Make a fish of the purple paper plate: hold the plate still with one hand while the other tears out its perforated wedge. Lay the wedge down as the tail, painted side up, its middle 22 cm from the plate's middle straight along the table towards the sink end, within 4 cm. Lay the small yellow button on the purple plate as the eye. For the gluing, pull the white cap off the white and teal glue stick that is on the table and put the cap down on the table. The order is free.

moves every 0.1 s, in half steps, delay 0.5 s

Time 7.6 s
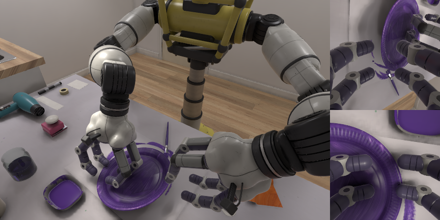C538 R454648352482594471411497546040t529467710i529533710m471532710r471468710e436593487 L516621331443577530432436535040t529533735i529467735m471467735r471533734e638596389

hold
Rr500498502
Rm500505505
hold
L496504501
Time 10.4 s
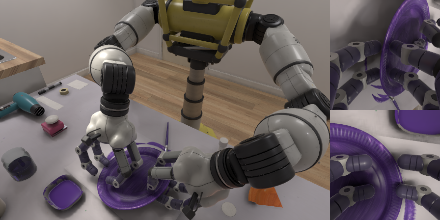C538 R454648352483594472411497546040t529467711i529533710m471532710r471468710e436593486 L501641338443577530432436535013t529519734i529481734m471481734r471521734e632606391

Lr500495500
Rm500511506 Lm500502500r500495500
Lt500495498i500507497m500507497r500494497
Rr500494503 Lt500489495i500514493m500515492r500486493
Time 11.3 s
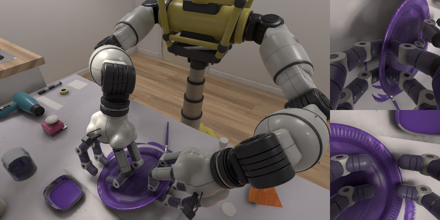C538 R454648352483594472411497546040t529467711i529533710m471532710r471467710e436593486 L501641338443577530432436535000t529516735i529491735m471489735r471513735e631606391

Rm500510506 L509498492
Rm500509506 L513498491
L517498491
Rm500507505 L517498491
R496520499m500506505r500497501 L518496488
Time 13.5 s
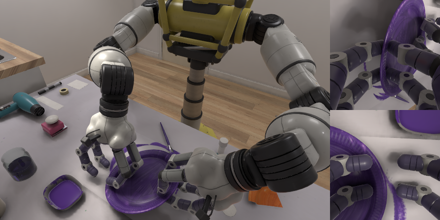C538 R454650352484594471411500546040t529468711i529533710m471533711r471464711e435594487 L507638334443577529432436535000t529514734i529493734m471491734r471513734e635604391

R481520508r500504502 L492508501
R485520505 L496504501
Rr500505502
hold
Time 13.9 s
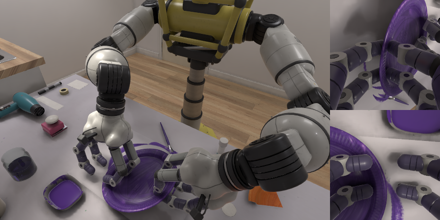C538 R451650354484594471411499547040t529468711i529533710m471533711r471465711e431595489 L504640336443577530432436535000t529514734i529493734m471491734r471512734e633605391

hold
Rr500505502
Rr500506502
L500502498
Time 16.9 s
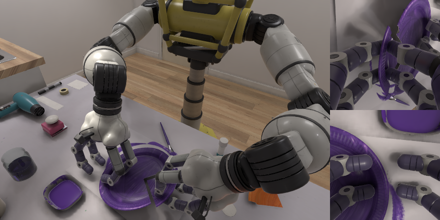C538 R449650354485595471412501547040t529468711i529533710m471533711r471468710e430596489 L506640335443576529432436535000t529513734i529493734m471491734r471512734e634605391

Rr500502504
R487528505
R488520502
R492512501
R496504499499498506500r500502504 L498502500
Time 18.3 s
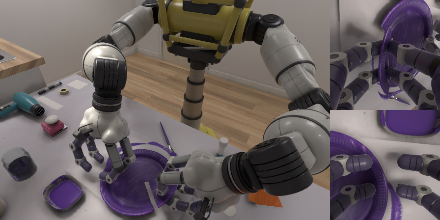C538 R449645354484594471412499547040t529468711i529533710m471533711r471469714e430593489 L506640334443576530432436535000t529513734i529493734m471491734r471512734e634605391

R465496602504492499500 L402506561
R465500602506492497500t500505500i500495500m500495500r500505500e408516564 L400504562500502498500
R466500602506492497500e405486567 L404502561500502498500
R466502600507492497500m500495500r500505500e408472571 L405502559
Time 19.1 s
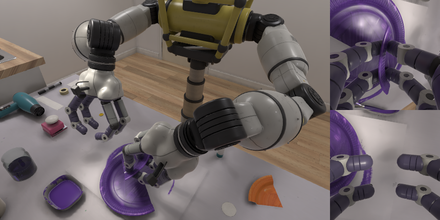C538 R441628382484593468408498540035t529470710i529531710m471531711r471469711e406594503 L480631351446579530431438537000t529513734i529493734m471491734r471512734e620601391

R471510591507494497500t500499501i500501501m500501501r500499501 L415504555498502500500
R473514583507496497500t500500501i500502501m500502501r500498501 L425510547498502500500
R477520572i500503502 L444526535
R479524561 L460540524498500500500
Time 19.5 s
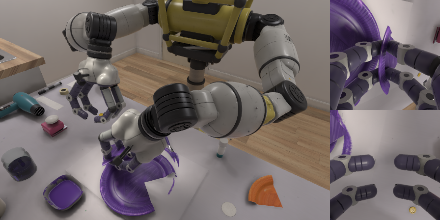C538 R434627402485594468406497535027t529473710i529526709m471525709r471474710e386589520 L460632364447580530430439538000t529513734i529493734m471491734r471512734e605600393

R483526548 L478548514
R487522539 L493544505
R492514524 L500536500e503528506
R498506509 L502524498500500500500t500485493i500520490m500521490r500479490
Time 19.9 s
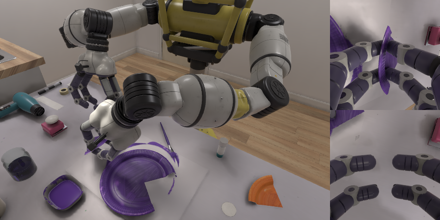C538 R429629421488594468405498531026t529474710i529525710m471525710r471475710e375591535 L444634375449581530430441541000t529513734i529493734m471491734r471512734e591598397

L500510500499500496500t500495498i500507497m500507497r500493497
L500494500495500493500t500501500i500499500m500499500r500501500
L500488500494500489500t500503500i500497500m500497500r500503500
L502492500493500487500t500501500i500500499m500500499r500500499
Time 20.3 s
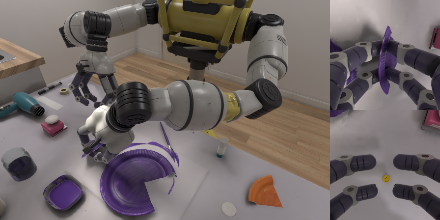C538 R426633430488594469405498531026t529474711i529526710m471526710r471474711e370594545 L440643378449581530430441541000t529513734i529493734m471491734r471512734e587601400

L502498498493500487500t500502500i500499500m500499500r500501500
L502498500492500489500t500506500i500492500m500492500r500506500
L502498500492500489500t500516500i500479500m500480500r500516500
L500496500494500489500t500507500i500489500m500488500r500508500
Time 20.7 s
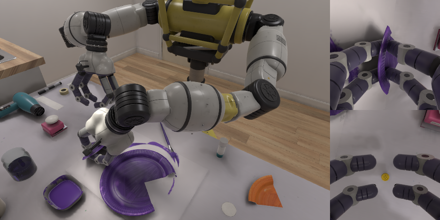C538 R426634431488595470405498531026t529474711i529526710m471526710r471474711e369594545 L440644377451583528429444542000t529515734i529491734m471490734r471514734e586602400

L500498500494500489500t500509501i500486501m500487501r500511501
L500498500493500487500t500504501i500492501m500493501r500507501
L502498500494500489500m500493500
L500498500494500489500t500504500i500494500m500495500r500505500
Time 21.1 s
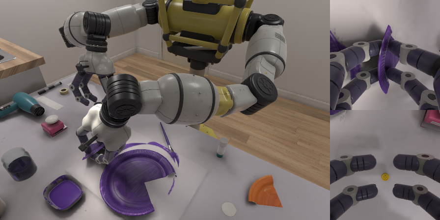C538 R426634431488595471405498531026t529474711i529526710m471526710r471474711e370594545 L441644377458588524424452544007t529520734i529487734m471485734r471517734e582597401

L500502500492500489500t500503500i500496500m500496500r500504500
L500498500492500489500
L500498500
hold
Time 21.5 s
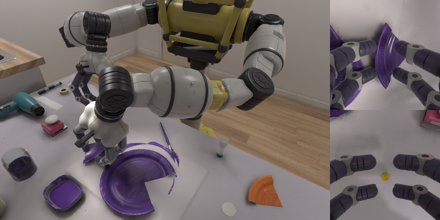C538 R426634431488595471405498531026t529474711i529526710m471526710r471474711e370594545 L441643377465592521421460546035t529531735i529470735m471470735r471530735e578592402

hold
hold
hold
hold
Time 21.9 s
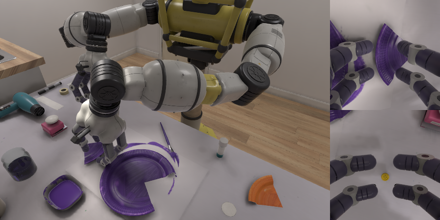C538 R426634431488595471405498531026t529474711i529526710m471526710r471474711e370594545 L441643377472595516418468548043t529534735i529466735m471466735r471535735e573588403

hold
L500500502
hold
hold
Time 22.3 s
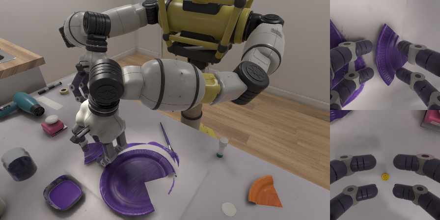C538 R426634431488595471405498531026t529474711i529526710m471526710r471474711e370594545 L441643376472595516418468548043t529534735i529465735m471465735r471535735e573587404

hold
L506482497i500501500m500501500r500499500
L513462493
L526440489498504500500
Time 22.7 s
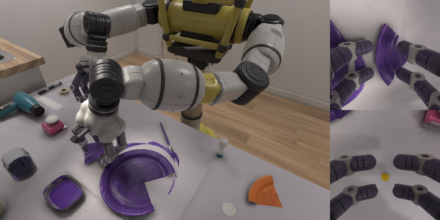C538 R426634431488595471405498531026t529474711i529526710m471526710r471474711e370594545 L441643377472595516418468548043t529534735i529465735m471465735r471535735e573587404

L545436489498510500500
L571448490494518503500
L592464491493526505500t500499500
L604478492491532508500
L607484494491536508500
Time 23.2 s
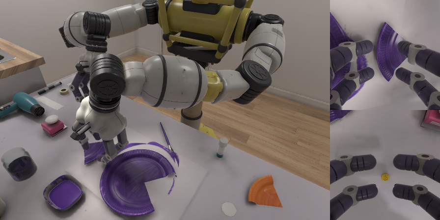C538 R426634431488595471405498531026t529474711i529526710m471526710r471474711e370594545 L443638376472595516418468548043t529534735i529466735m471466735r471534735e574586403

L609488496491536506500e603524474
L609486496493536505500
L607486496493536505500
R500502500 L609488494493536503500
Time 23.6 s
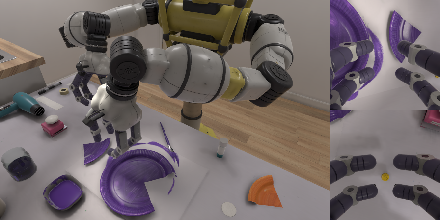C538 R426634431488595470405498531026t529474711i529526710m471526710r471474711e369594545 L458628374471595513427469561042t529534735i529466735m471466735r471534735e587583396

R500506498 L607488494493534503500
R498514498 L607488496493534503500
R497520496502500498500 L607488496493534503500
R497524496 L607486494491536506500
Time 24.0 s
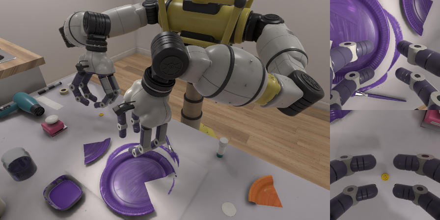C538 R425634431488595470405498531026t529474711i529526710m471526710r471474711e369594546 L480625373468594512447472580041t529533735i529466735m471466735r471534735e610588390

R497524496 L605486494491536506500
R497528496 L611488493491536504500
R497526496500500498500 L607486494493534503500
R497526496 L605486494493534505500
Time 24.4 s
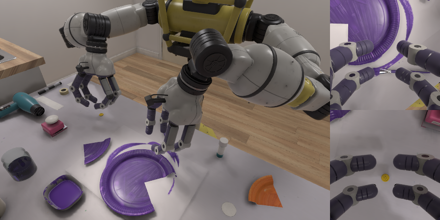C538 R425636431489595470405498531026t529474711i529526710m471526710r471474711e369594546 L502622372467594511469478592041t529533735i529466735m471466735r471534735e632590388

R497520496 L607488494491534506500
R500520498 L609488494491534506500
R500518500 L603488497491532504500
R500520500 L599490497493530503500
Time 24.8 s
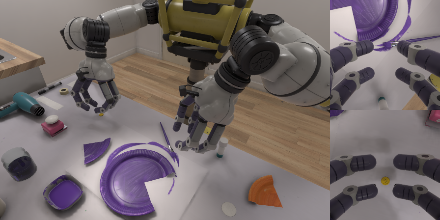C538 R425641430490595471405499530026t529474711i529526710m471526710r471474711e369597547 L524619370464593511494486599041t529533735i529466735m471466735r471534735e654591390

R500516498 L593496497494524503500
R500514498 L585504498496518501500
R500512500 L575512500498512498500
R500510500 L563514500
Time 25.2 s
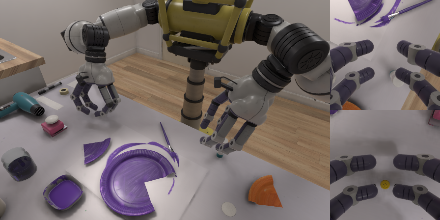C538 R424645429491595471405500530026t529474711i529526710m471526710r471474711e369599548 L545616369462592512518494598041t529533735i529466735m471466735r471534735e674591395

R500508500 L553514500
R500506500 L543514500
R500504500 L525508501502500500500
hold
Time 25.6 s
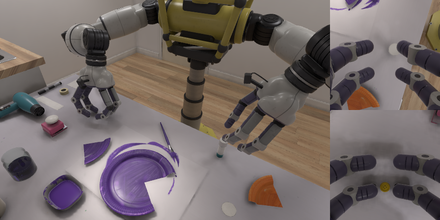C538 R424649429491595471405500530026t529474711i529526710m471526710r471474711e369601548 L564616369461591513533501594041t529533735i529466735m471466735r471534735e691590402

hold
hold
hold
R502502500
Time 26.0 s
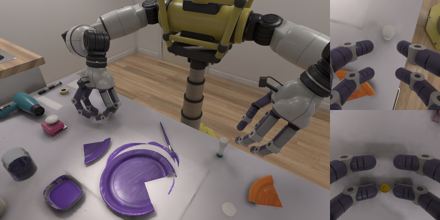C538 R424650429491595471405500530026t529474711i529526710m471526710r471474711e370602549 L574618369462591514534500594041t529533735i529466735m471466735r471534735e701590407

R500504500
R500506500
Rt500506500i500495500m500495500r500505500
R500504500
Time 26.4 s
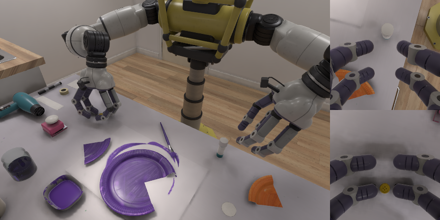C538 R424650429491595471405500530026t529474711i529526710m471526710r471474711e370602549 L575618369462591514535500594041t529533735i529466735m471466735r471534735e702590408

hold
Rt500503500i500495500m500496500r500504500
Rt500503500i500495500m500496501r500504501
Rt500503500m500496501r500504501
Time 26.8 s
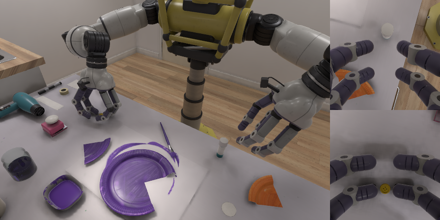C538 R424651429491595471405500531026t529474711i529526710m471526710r471474710e370602549 L575618369462591514535500594041t529533735i529466735m471466735r471534735e702590408

Rt500504500i500495500m500501501r500499501
R500506500t500504500i500495500
R500506500t500504500
R500504500t500504500i500495500
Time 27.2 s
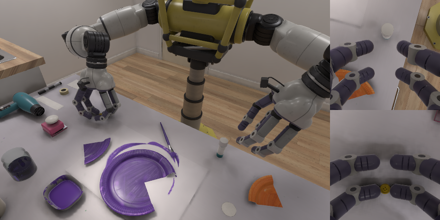C538 R424651429491595471405500531014t529480711i529520710m471520710r471480710e370602549 L575618369462591514535500594041t529533735i529466735m471466735r471534735e702590408

Rt500504499i500495500
Rt500504500
Rt500500499i500499499m500499499r500501499
Ri500499498m500498499r500502499
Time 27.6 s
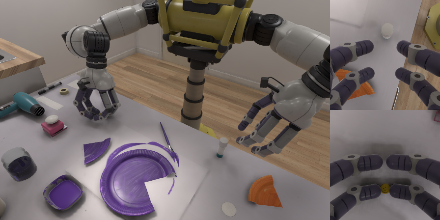C538 R424651429491595471405500531003t529485711i529514710m471520710r471480710e370602549 L575618369462591514535500594041t529533735i529466735m471466735r471534735e702590408

Rt500501498i500497498m500496499r500504499
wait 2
R500490500i500498499
R500474500
R500454500
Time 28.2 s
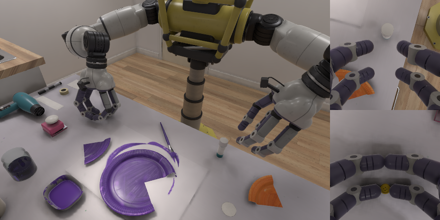C538 R424651429491595471405500531000t529488710i529510710m471520710r471480710e370602549 L575618369462591514535500594041t529533735i529466735m471466735r471534735e702590408

R503440495500498500500
R517432481500496500500
R531436461500492500500
R549456438500488500500
R562480421500484500500
R569498416500482502500
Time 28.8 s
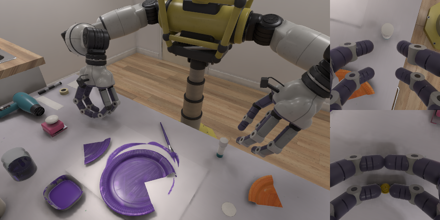C538 R425646429491595471405500530000t529488710i529510710m471520711r471480711e369600548 L575618369462591514535500594041t529533735i529466735m471466735r471534735e702590408

R571498413498482502500
R571498413496482501500
R569500416496482499500
R569502414496482499500
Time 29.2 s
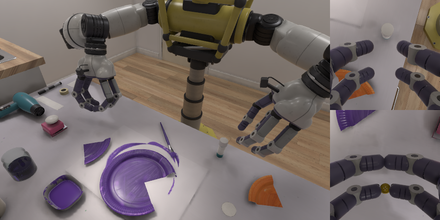C538 R430634422493595470403501525000t529488710i529510710m471520711r471480711e373593539 L575618369462591514535500594041t529533735i529466735m471466735r471534735e702590408

R571498411494482501500e567494434
R571500413494484501500t500501499
R571500413494484501500
R569500414494482501500
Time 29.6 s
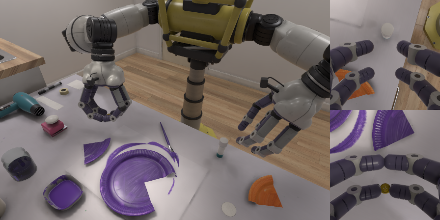C538 R445633404496596471401500512000t529488710i529510710m471520711r471480711e385590521 L575618369462591514535500594041t529533735i529466735m471466735r471534735e701590408

R569500414494482501500i500499499
R566502418494484499500
R562502421494486499500t500501500
R556510428492488501500
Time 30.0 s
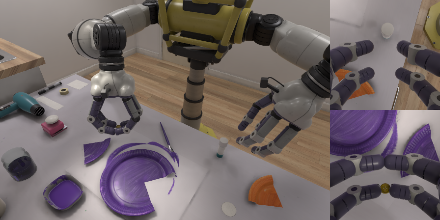C538 R459633386501596471400500500000t529488710i529510710m471520711r471480711e400587507 L575618369462591514535500594041t529533735i529466735m471466735r471534735e701590408

R549522438492492501500
R541536447492496501500
R533542457i500498499
R526544467494500501500e535524489
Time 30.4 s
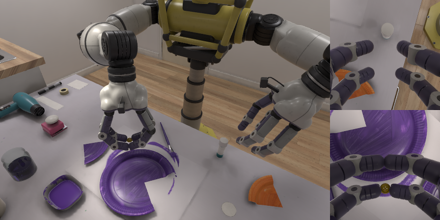C538 R473633369505596472401501487000t529488710i529510710m471520711r471480711e417583494 L575618369462591514535500594041t529533735i529466735m471466735r471534735e701590408

R519542474e527528493
R511540484e512524498
R504538491e500522502
R499528496
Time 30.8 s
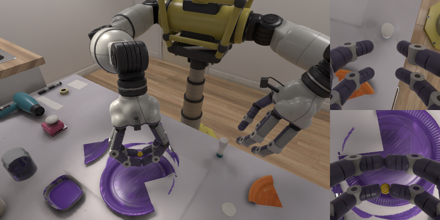C538 R484637356507596472402501480000t529488710i529511710m471520711r471480711e433580486 L575618369462591514535500594041t529533735i529466735m471466735r471534735e702590408

R500522498
R500514500
hold
hold
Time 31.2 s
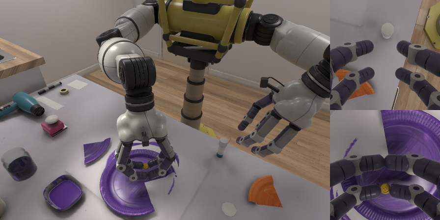C538 R489645350507595471402501480000t529488710i529511710m471520711r471480711e441584483 L575618369462591514535500594041t529533735i529466735m471466735r471534735e702590408

hold
hold
hold
hold
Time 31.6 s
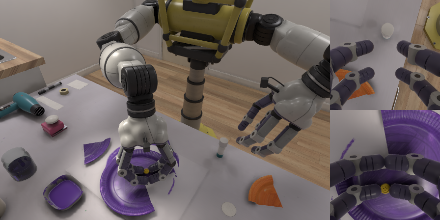C538 R489650350506595470402500480000t529488710i529511710m471520711r471480711e440587484 L575618369462591514535500594041t529533735i529466735m471466735r471534735e702590408

hold
Rt500500499i500499500m500498499r500502499
Rt500494500i500506500m500501499r500499499
Rt500488502i500513501m500505500r500495500
